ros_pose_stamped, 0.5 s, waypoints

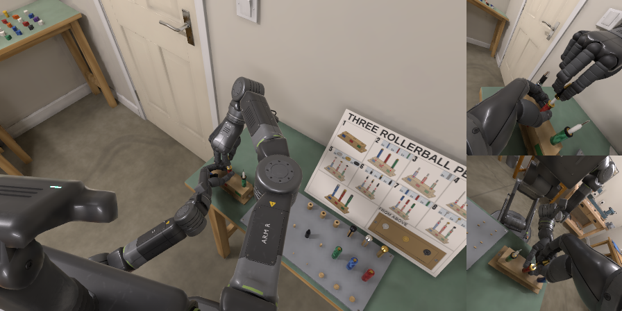R 536 -49 123, 2 6 -100, -92 38 1, 4, tips 15 36 124, 24 55 125, 6 56 125, -10 42 56, -22 41 51. L 536 -46 59, 73 -61 -32, -64 -77 0, 10, tips 15 -34 125, 24 -58 125, 6 -60 126, -10 -43 56, -22 -42 51. Base. Camera 17 -259 868, 57 21 -79, 29 -96 -5
right_pose: {position: {x: 0.5361, y: -0.0490, z: 0.1234}, orientation: {x: -0.554, y: 0.832, z: 0.022, w: 0.025}}
right_gripper: {position: 0.0045}
right_thumb: {thumb_x: 0.0149, thumb_y: 0.0361, thumb_z: 0.1242}
right_index: {index_x: 0.0240, index_y: 0.0549, index_z: 0.1250}
right_middle: {middle_x: 0.0061, middle_y: 0.0563, middle_z: 0.1251}
right_ring: {ring_x: -0.0102, ring_y: 0.0425, ring_z: 0.0559}
right_little: {little_x: -0.0218, little_y: 0.0414, little_z: 0.0512}
left_pose: {position: {x: 0.5360, y: -0.0464, z: 0.0588}, orientation: {x: 0.763, y: -0.276, z: 0.549, w: 0.199}}
left_gripper: {position: 0.0096}
left_thumb: {thumb_x: 0.0152, thumb_y: -0.0343, thumb_z: 0.1247}
left_index: {index_x: 0.0236, index_y: -0.0583, index_z: 0.1252}
left_middle: {middle_x: 0.0063, middle_y: -0.0596, middle_z: 0.1256}
left_ring: {ring_x: -0.0103, ring_y: -0.0429, ring_z: 0.0557}
left_little: {little_x: -0.0220, little_y: -0.0422, little_z: 0.0508}
base: {forward: 0.0000, left: 0.0000, turn_left: 0.000}

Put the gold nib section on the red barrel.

right_pose: {position: {x: 0.5380, y: -0.0483, z: 0.1015}, orientation: {x: -0.550, y: 0.835, z: 0.007, w: 0.006}}
right_gripper: {position: 0.0000}
right_thumb: {thumb_x: 0.0158, thumb_y: 0.0468, thumb_z: 0.1211}
right_index: {index_x: 0.0228, index_y: 0.0506, index_z: 0.1235}
right_middle: {middle_x: 0.0057, middle_y: 0.0517, middle_z: 0.1227}
right_ring: {ring_x: -0.0104, ring_y: 0.0428, ring_z: 0.0555}
right_little: {little_x: -0.0213, little_y: 0.0413, little_z: 0.0517}
left_pose: {position: {x: 0.5360, y: -0.0469, z: 0.0587}, orientation: {x: 0.763, y: -0.277, z: 0.550, w: 0.199}}
left_gripper: {position: 0.0000}
left_thumb: {thumb_x: 0.0160, thumb_y: -0.0474, thumb_z: 0.1210}
left_index: {index_x: 0.0224, index_y: -0.0515, index_z: 0.1228}
left_middle: {middle_x: 0.0057, middle_y: -0.0530, middle_z: 0.1226}
left_ring: {ring_x: -0.0105, ring_y: -0.0432, ring_z: 0.0556}
left_little: {little_x: -0.0216, little_y: -0.0422, little_z: 0.0507}
base: {forward: -0.0001, left: -0.0001, turn_left: 0.000}
